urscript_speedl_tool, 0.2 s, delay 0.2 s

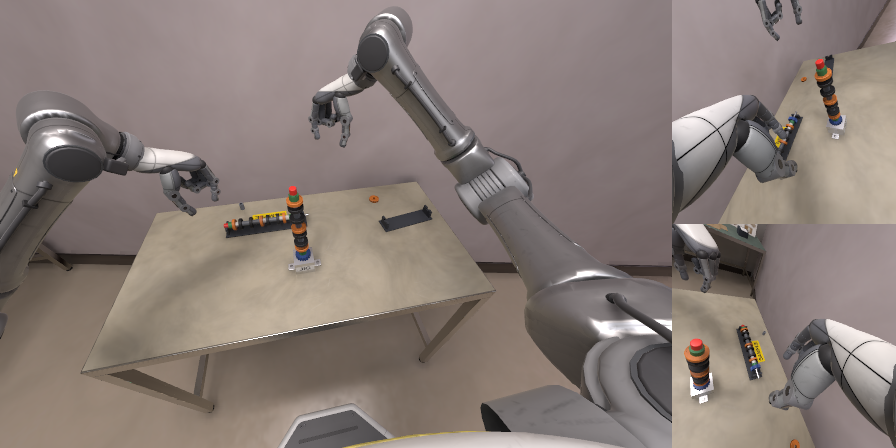R -16 275 564, -5 100 -8, -84 0 55, 38, tips 12 14 134, 16 88 135, 7 47 80, -11 43 71. L -295 348 402, 7 100 -5, -55 0 -84, 24, tips 14 -23 134, 17 -79 135, 7 -47 80, -11 -43 71. Base. Camera 1403, 0 72 70, 100 0 0

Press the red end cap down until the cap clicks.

halt
